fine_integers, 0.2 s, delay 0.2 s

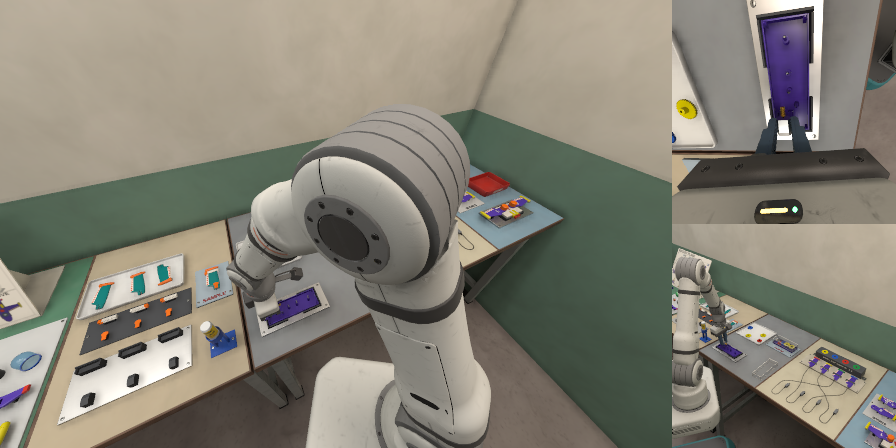R 262 369 841, 9 5 -99, -85 -52 -11, 19. Base. Camera 5 159 1442, 71 8 -70, 11 -99 0
26193,36931,84084,-26625,14872,-879,1874,0,0,0

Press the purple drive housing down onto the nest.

26043,36852,83214,-26615,14866,-876,0,1,0,1
